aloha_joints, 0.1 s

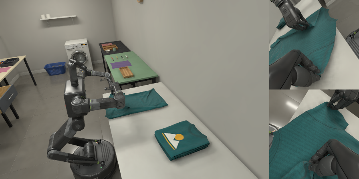R joints 92 9 -90 98 84 -78 12, 377 67 852, -10 -41 -91, 19 89 -42, 0, tips 14 38 126, 20 51 126, 4 52 126, -13 47 122, -28 49 109. L joints 66 83 -71 110 115 -60 -62, 378 325 832, 0 0 -100, -21 98 0, 0, tips 14 -38 126, 23 -51 126, 4 -52 125, -13 -47 122, -28 -49 109. Torso joints 225. Base. Camera 211 -1361 1817, 22 84 -50, 95 -30 -7
[1.153, 1.448, -1.235, 1.920, 2.015, -1.054, -1.086, 0.00, 0.014, -0.038, 0.126, 0.023, -0.051, 0.126, 0.004, -0.052, 0.125, -0.013, -0.047, 0.122, -0.028, -0.049, 0.109, 1.600, 0.153, -1.572, 1.710, 1.461, -1.362, 0.202, 0.00, 0.014, 0.038, 0.126, 0.020, 0.051, 0.126, 0.004, 0.052, 0.126, -0.013, 0.047, 0.122, -0.028, 0.049, 0.109, 0.225, 0.000, 0.000, 0.000]

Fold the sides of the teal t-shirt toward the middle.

[1.153, 1.448, -1.235, 1.920, 2.016, -1.054, -1.086, 0.00, 0.017, -0.062, 0.117, 0.020, -0.039, 0.121, 0.005, -0.047, 0.123, -0.013, -0.047, 0.122, -0.028, -0.049, 0.109, 1.593, 0.151, -1.577, 1.710, 1.450, -1.355, 0.204, 0.00, 0.017, 0.061, 0.117, 0.020, 0.038, 0.121, 0.004, 0.046, 0.123, -0.013, 0.048, 0.121, -0.028, 0.049, 0.109, 0.225, 0.000, 0.000, 0.000]
